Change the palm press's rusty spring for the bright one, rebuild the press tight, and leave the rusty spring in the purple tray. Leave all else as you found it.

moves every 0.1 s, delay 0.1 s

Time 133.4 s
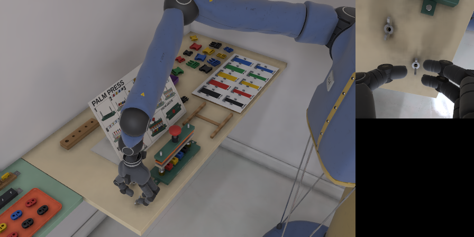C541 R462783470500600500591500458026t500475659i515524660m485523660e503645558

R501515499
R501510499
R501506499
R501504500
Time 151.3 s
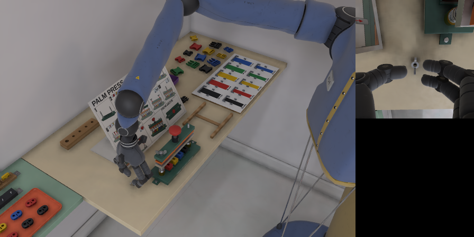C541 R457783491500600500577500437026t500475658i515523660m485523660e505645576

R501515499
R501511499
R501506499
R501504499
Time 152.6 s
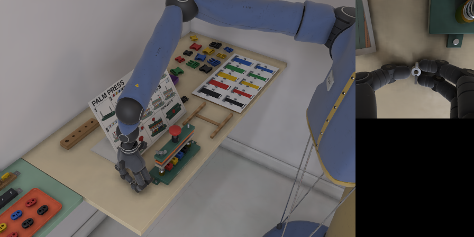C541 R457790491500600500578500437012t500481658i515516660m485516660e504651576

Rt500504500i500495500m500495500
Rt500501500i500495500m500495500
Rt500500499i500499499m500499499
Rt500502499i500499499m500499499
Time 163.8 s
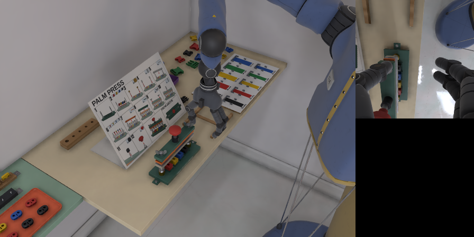C541 R524754531499600500582501442084t500444676i515550678m485551678e531624629

R477499486e494502491
R474499500e502503505
R478499513
R488499521
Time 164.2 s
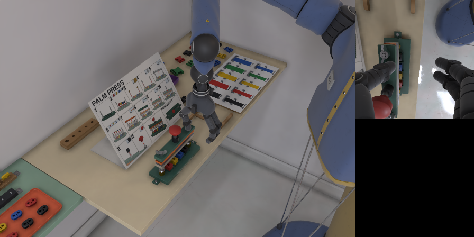C541 R516754525500600500582500442077t500451676i515550678m485551678e527624623

R500499525t500497500
R513499521t500497500
R523499513t500497500e511500516
R526499500t500498500
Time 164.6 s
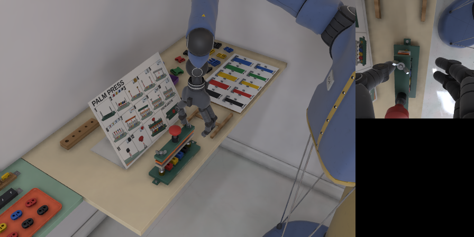C541 R515754535500600499582500443079t500448676i515550678m485551678e533625632

R525499487
R516500478
R503499473t500504501
R490499475
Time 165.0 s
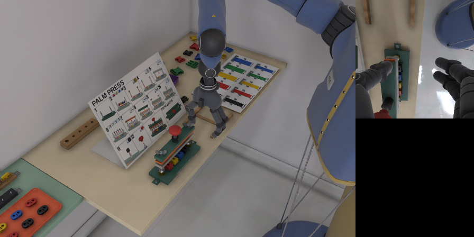C541 R524754531499600500582501443084t500444676i515550678m485551678e531624629

R479499482t500503500e492500487
R475499495e500500500
R476499509e506503511
R485499520e512504521
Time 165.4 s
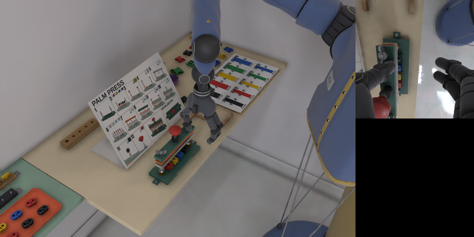C541 R517754524500600500582500442077t500451677i515550678m485551678e527624623

R496498526t500497500e516503526
R510499523t500496500
R521499515t500496500
R524499504
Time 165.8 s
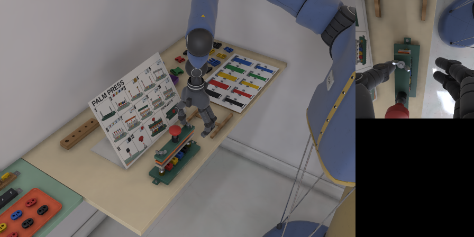C541 R513754533500600500582500443078t500450677i515550678m485551678e532625632

R520499493
R515499487
R510499486t500503500
R506499487t500506500
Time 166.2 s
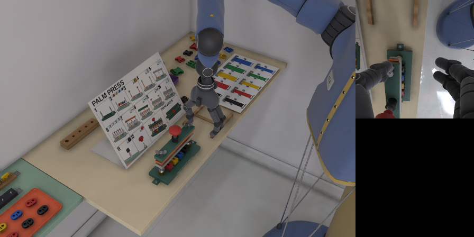C541 R522754533499600500582501443085t500443676i515550678m485551678e532625632

R503499488t500509500e495500491
R502499489t500513501e497499494
R501498490t500515501
Rt500518500
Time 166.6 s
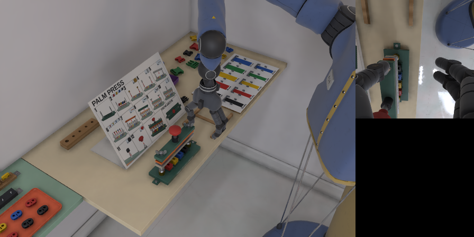C541 R524754531499600501581501441090t500438676i515550678m485551678e530624628

Rt500520500
Rt500522499
Rt500524499
Rt500525499
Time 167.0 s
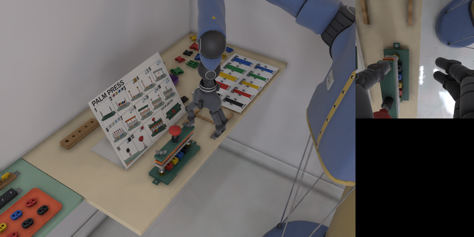C541 R524754531499600501580501440089t500438677i515550678m485551678e530624627

Rt500526498
R502499492t500527498
hold
Rt500524497
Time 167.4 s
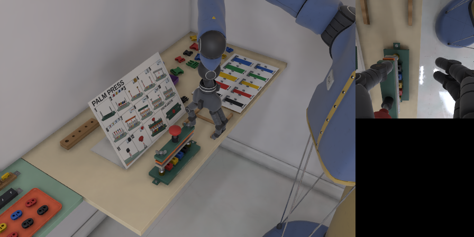C541 R524754531499600501580501440083t500445677i515550678m485551678e530624627

hold
Rt500523497
hold
Rt500522497
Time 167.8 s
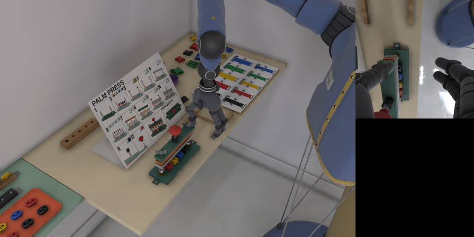C541 R523754531499600501580501440080t500447676i515550678m485551678e530624627

hold
hold
hold
R502498497t500514499i500508500m500507500
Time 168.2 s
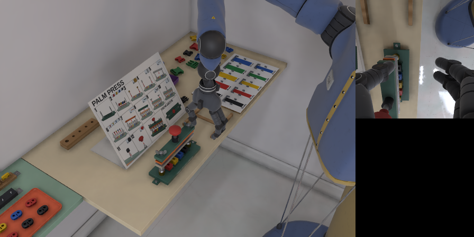C541 R523754531499600501580501440080t500448676i515550678m485551678e530624628

R503498503t500504501i500515500m500515500
R502496506t500498502
R500493508t500490501
R499485507t500485500
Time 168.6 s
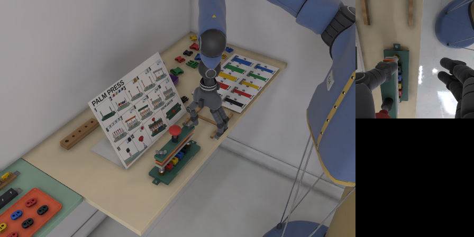C541 R524754532499600500581501442087t500453677i515562679m485562678e532624631

R500476504t500485499
R500468501t500488499e513480506
R502463499e514476504
R507456495e515474502
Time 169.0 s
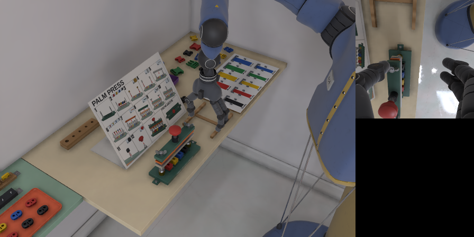C541 R524745535499600499582500442106t500436677i515565678m485565678e537618634

R512451491e516471501
R515452489t500499500e516470499
R516457488e514473497
R514467490
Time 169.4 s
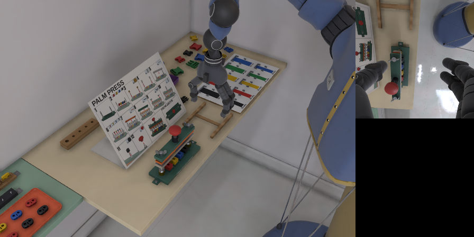C541 R528725532499600499582501443109t500434677i515565678m485565678e544605634

R510477492
R505488495
hold
R501499499
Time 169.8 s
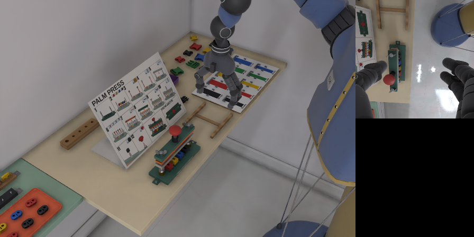C541 R532715529499600500582501443109t500433677i515565678m485565678e547598633

hold
hold
hold
hold
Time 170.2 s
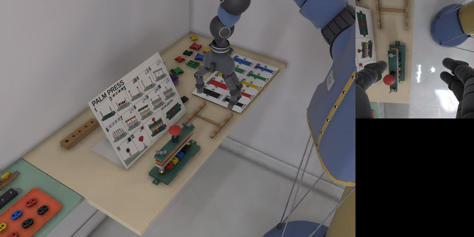C541 R532715529499600500582500442109t500433677i515565678m485565678e547598633

hold
hold
hold
hold
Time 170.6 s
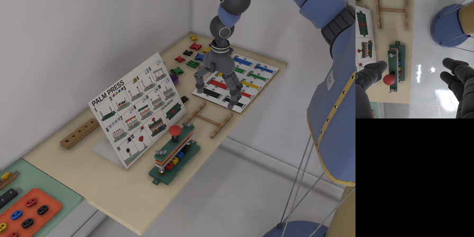C541 R532715529500600500582500443109t500433677i515565678m485565678e547598633

hold
hold
hold
hold
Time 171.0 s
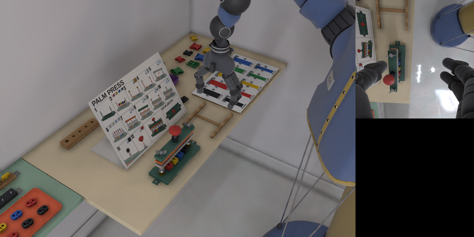C541 R532715529500600500582500443109t500433677i515565678m485565678e547598633

done
